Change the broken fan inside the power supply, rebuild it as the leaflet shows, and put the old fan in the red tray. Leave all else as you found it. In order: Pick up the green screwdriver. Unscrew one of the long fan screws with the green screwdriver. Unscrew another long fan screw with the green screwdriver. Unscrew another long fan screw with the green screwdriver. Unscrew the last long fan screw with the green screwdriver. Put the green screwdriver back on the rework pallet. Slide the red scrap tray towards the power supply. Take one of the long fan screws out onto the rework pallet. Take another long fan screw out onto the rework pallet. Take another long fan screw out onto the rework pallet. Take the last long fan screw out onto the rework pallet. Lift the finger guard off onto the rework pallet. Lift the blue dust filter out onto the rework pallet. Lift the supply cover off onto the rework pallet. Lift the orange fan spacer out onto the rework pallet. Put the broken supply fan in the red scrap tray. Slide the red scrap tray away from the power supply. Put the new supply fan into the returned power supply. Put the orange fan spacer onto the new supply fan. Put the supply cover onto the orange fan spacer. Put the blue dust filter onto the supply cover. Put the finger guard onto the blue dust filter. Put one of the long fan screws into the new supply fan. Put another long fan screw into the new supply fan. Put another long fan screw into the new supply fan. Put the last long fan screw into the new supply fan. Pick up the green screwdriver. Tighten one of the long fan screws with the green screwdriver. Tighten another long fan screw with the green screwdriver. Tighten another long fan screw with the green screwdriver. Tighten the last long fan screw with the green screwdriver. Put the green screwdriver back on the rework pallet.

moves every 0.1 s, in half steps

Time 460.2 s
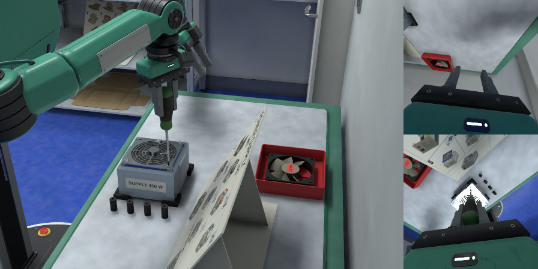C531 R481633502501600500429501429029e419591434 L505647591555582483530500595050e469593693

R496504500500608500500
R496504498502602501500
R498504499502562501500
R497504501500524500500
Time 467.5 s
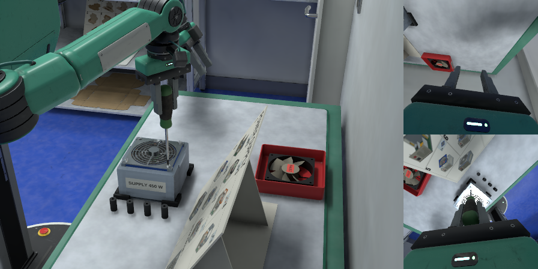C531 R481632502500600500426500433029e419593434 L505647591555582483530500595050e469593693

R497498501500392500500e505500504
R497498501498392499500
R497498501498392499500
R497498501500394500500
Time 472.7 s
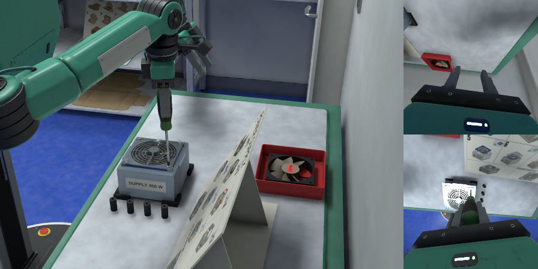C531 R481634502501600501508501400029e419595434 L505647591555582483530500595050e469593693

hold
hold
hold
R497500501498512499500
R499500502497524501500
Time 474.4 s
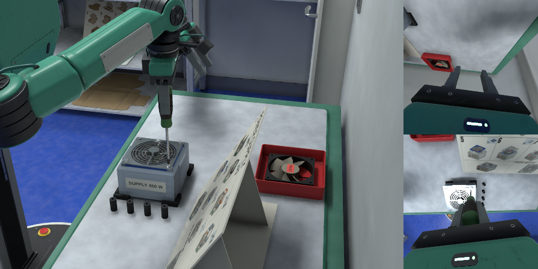C531 R481632502500600500493500400029e420595435 L505647591555582483530500595050e469593693

R496492500
hold
hold
R499498506500476500500
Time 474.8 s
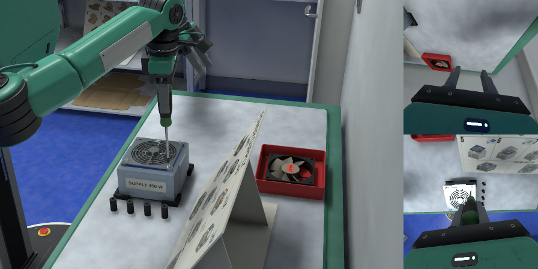C531 R481631502500600500493500400029e420594435 L505647591555582483530500595050e469593693

R501498513500450500500
R503498519498430499500
R502496521498416499500
R501496522500408500500
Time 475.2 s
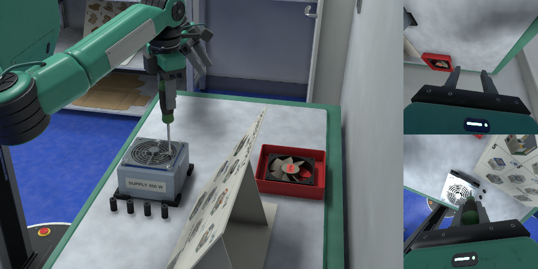C531 R482631507500600499551499414029e423595437 L505647591555582483530500595050e469593693

R501496522500406500500
R503496523500408500500e519496517
R503496523500408500500
R501496522500406500500
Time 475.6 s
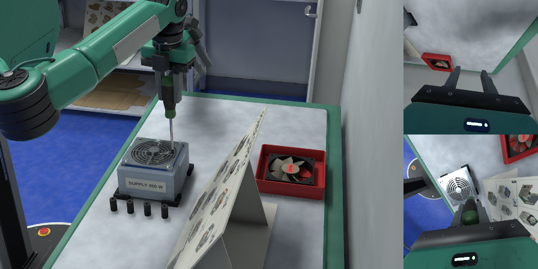C531 R483631512500600500595500468029e426594440 L505647591555582483530500595050e469593693

R501498522500406500500
R503496523500406500500
R503496523498406499500e515482516
R500498524498406499500e510468511
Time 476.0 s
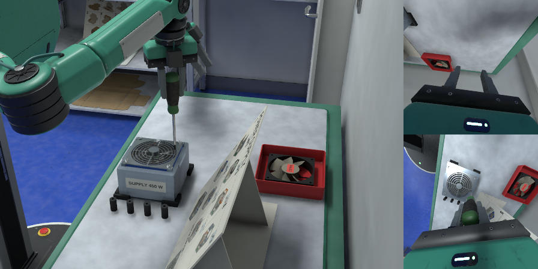C531 R484631517500600499592500538029e429593443 L505647591555582483530500595050e469593693

R500496524500406500500
R501496522500406500500
R504496521500406500500
R502498521500408500500
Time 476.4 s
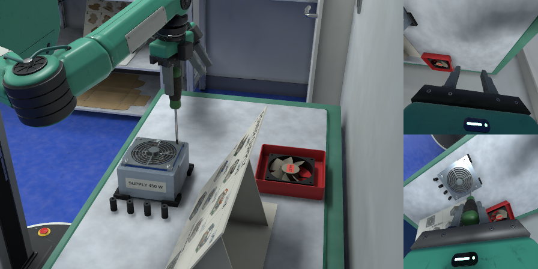C531 R485630522500600500544500590029e432592446 L505647591555582483530500595050e469593693

R501498522498408499500
R501496522498408499500
R501496522500414500500
R501498518500432500500
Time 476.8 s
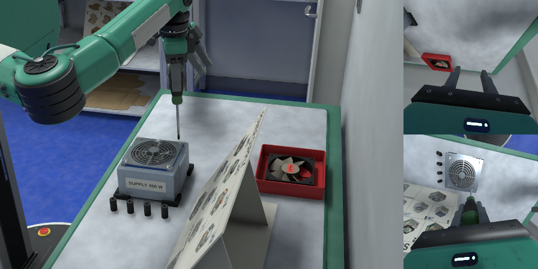C531 R486630527500600500480500598029e435593450 L505647591555582483530500595050e469593693

R500498511498452499500
R498496504500474500500
R497496501
hold
hold
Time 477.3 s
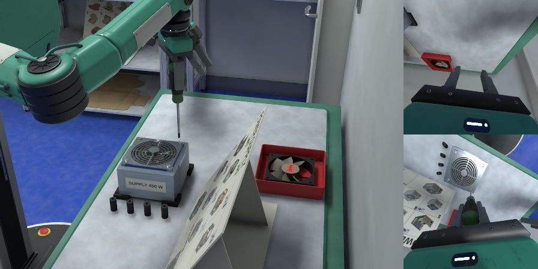C531 R486630528500600500464500593029e437593451 L505647591555582483530500595050e469593693

hold
R498504499
R501510498
R501514498
R498512499500506500500
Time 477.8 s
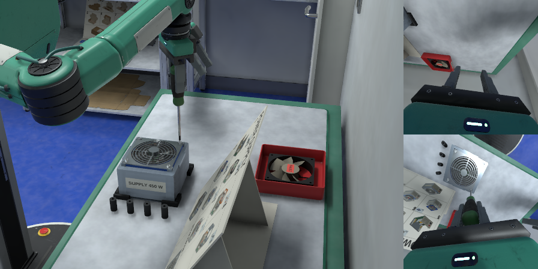C531 R486632528500600500464500593029e437594451 L505647591555582483530500595050e469593693

R496508498500544500500
R497506501501586498500e500498500
R498504499500606500500
R500504500500608500500
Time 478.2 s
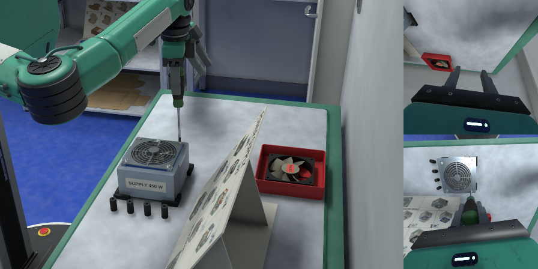C531 R486633528500600500517500599029e436593451 L505647591555582482530500595050e469593693

R500504500500608500500
R498504499501606498500
R498504499501608498500
R499504497501608498500e497494497
